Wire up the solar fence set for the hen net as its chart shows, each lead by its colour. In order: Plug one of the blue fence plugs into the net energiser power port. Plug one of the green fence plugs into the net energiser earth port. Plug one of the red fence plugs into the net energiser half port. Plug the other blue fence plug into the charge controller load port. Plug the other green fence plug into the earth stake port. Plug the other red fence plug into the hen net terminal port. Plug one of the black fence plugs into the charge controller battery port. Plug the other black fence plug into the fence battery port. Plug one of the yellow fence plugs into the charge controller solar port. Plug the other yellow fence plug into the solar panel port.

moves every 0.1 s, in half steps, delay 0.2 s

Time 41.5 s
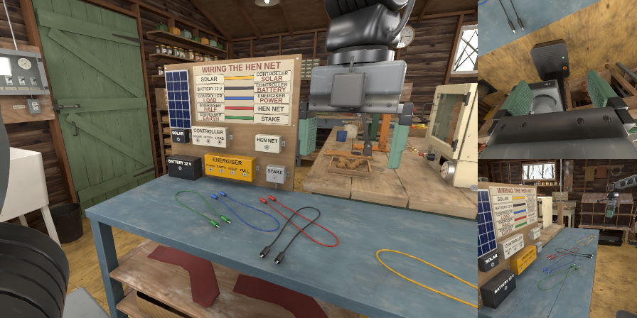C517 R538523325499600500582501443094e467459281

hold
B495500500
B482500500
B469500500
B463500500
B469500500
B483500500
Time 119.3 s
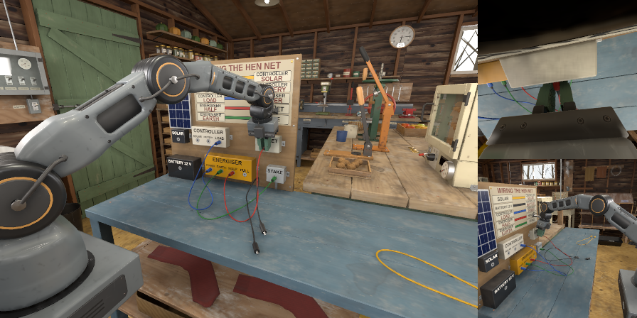C517 R524550455512595528591501458012e461494380

R502500502
R500500500
R500500500
hold
hold
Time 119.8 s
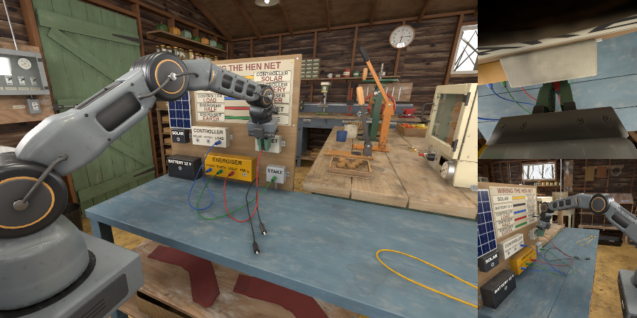C517 R524551455513595529591500458012e460492379

R500500500500500500515
hold
hold
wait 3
R497490494
R494474485
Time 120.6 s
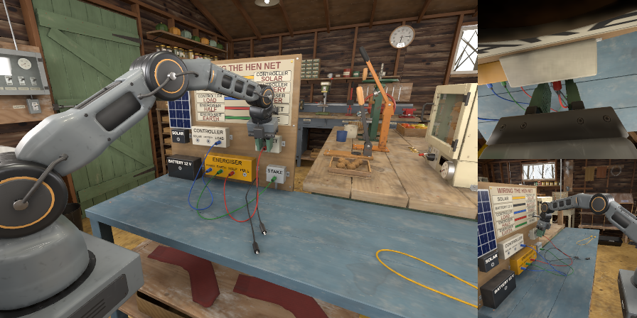C517 R524551455513595529591500458027e460492379

R490460469500512500500
R486458451500530500500
R484466437500546500500
R485478431500556500500
R487488431500562500500
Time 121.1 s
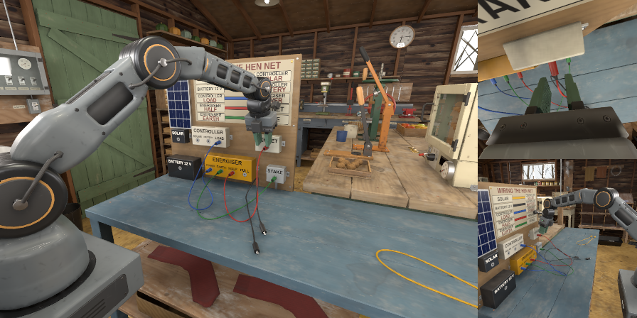C517 R522543447518595527584500446027e454481372

R489492431500566500500
R488494433500566500500
R488496433500566500500
R490500437500566500500
R493506440500566500500
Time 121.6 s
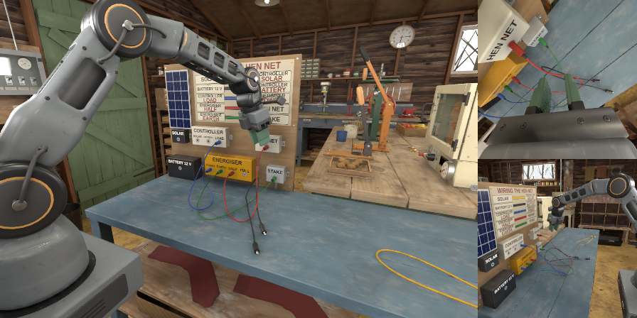C517 R519540429530594514542500409027e446471362

R496514448500566502500
R498522454500568502500
R501530460500568500500
R503536463498566500500
R506538467500566500500
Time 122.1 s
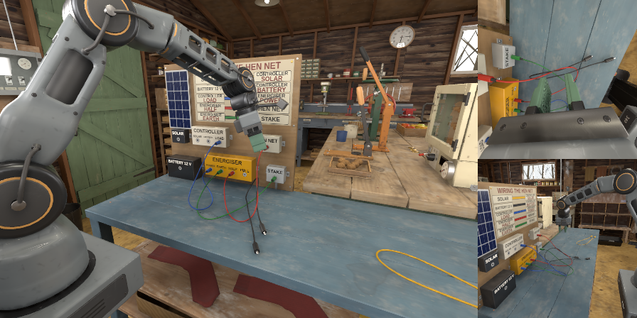C517 R517543415532595495483500401027e445470361

R506538469500568500500
R504540469500568500500
R502540469500566500500
R502540469500566500500
R502538469500566500500
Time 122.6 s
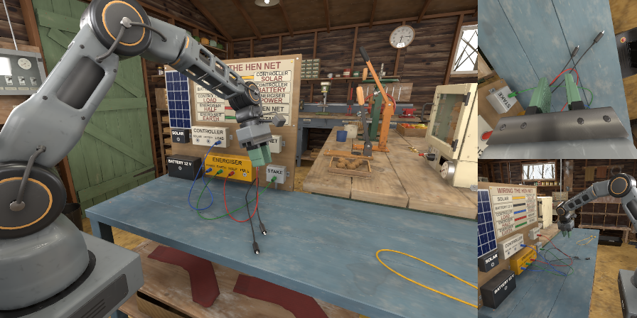C517 R518553407523595477430500428027e451474364

R502538469500566500500
R502540469500566500500
R502546469500566500500
R502556471500564500500
R503562473500558500500
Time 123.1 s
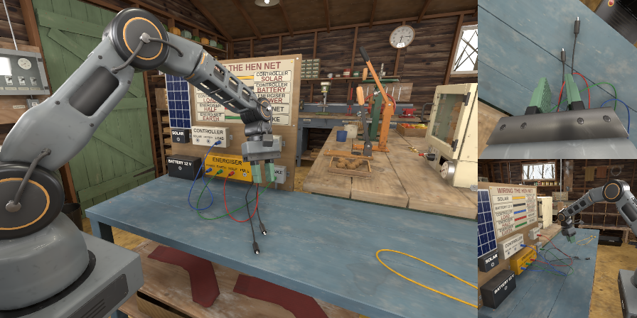C517 R519564399506595468402500480027e458480366

R503564475500548500500
R502556482500536498500
R501544488502526500500
R499526492502514500500
R501510496500506500500
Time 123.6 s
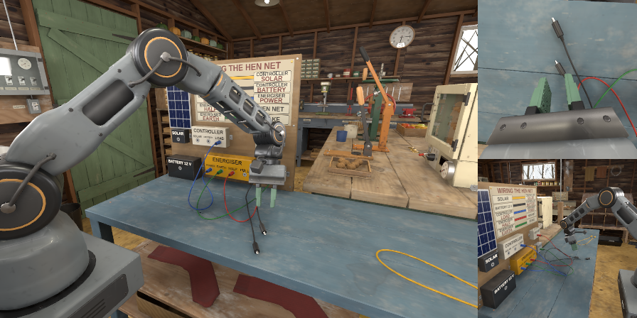C517 R519579393492594468403500524027e465487366

R500502500
hold
hold
hold
hold
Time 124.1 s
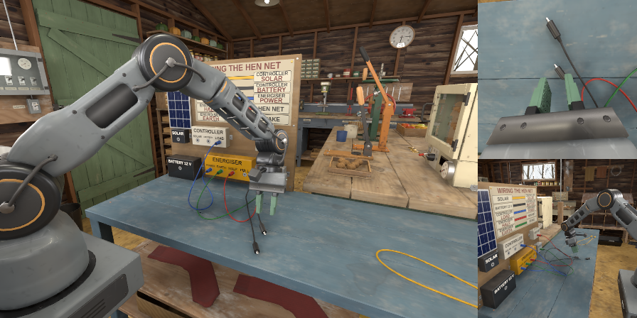C517 R519581392490594469404500528027e466488367

hold
R498500500500490500500
R496500500500478500500
R492500503500464500500
R490500503500454500500
R490498503500452500500
R492498503500458500500
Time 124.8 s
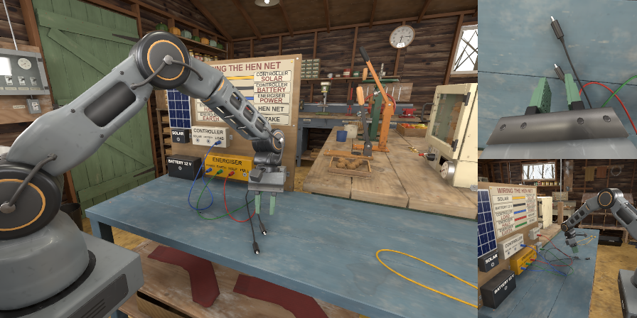C517 R518581392496595468401499510027e464485367

R496500502500468500500
R498500500500478500500
R498500500500490500500
hold
R500500500500500500500
